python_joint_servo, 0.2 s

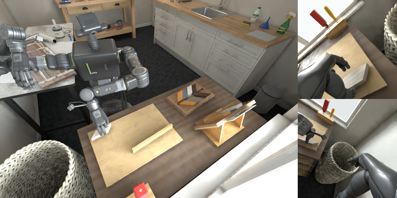R joints 144 75 -71 127 -74 109 -126, 328 -303 314, 0 0 -100, 100 0 0, 96, tips 15 -12 123, 21 106 124, 4 106 125, -13 107 122, -28 104 102. L joints 108 7 -96 94 60 -94 105, 539 -36 58, 0 0 -100, -95 -32 -1, 56, tips 15 -11 124, 24 -82 126, 6 -83 125, -10 -40 66, -21 -39 60. Torso joints 159. Base. Camera 1029 107 794, -65 20 -73, 26 96 3
right.servo_j([2.514, 1.316, -1.239, 2.211, -1.286, 1.895, -2.197])
right.gripper.move(0.096)
right.move_thumb(0.015, -0.012, 0.123)
right.move_index(0.021, 0.106, 0.124)
right.move_middle(0.004, 0.106, 0.125)
right.move_ring(-0.013, 0.107, 0.122)
right.move_little(-0.028, 0.104, 0.102)
left.servo_j([1.881, 0.128, -1.674, 1.640, 1.045, -1.648, 1.838])
left.gripper.move(0.056)
left.move_thumb(0.015, -0.011, 0.124)
left.move_index(0.024, -0.082, 0.126)
left.move_middle(0.006, -0.083, 0.125)
left.move_ring(-0.010, -0.040, 0.066)
left.move_little(-0.021, -0.039, 0.060)
torso.move(0.159)
base.move(0.000, 0.000, 0.000)

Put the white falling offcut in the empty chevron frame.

left.servo_j([1.857, 0.128, -1.690, 1.641, 1.021, -1.631, 1.843])
left.gripper.move(0.038)
left.move_thumb(0.015, -0.022, 0.124)
left.move_index(0.024, -0.072, 0.126)
left.move_middle(0.006, -0.072, 0.125)
left.move_ring(-0.010, -0.040, 0.065)
